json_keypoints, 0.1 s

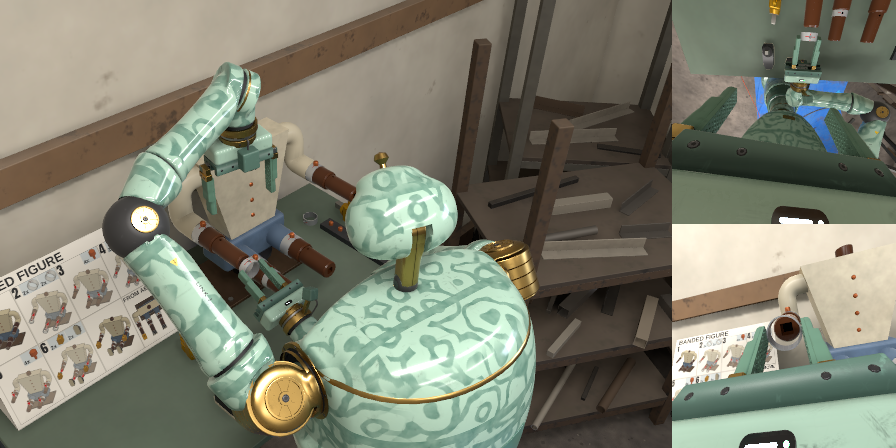R 469 34 258, 91 16 38, 17 -98 1, 41. L 403 83 512, 0 0 -100, 0 -100 0, 110. Base. Camera -539 577 1268, 63 -47 -61, -59 -81 2
{"right": {"points": [359.6, 14.3, 213.5, 463.7, 64.3, 258.1, 474.3, 3.8, 258.8]}, "left": {"points": [403.2, 83.3, 632.4, 403.1, 18.3, 512.4, 403.0, 148.3, 512.4]}, "base": [0.0, 0.0, 0.000]}

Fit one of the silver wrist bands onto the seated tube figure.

{"right": {"points": [363.2, 14.6, 213.8, 468.2, 59.7, 258.6, 477.1, 9.0, 259.1]}, "left": {"points": [403.2, 83.3, 632.3, 403.2, 18.3, 512.4, 403.1, 148.3, 512.3]}, "base": [0.0, -0.1, 0.000]}
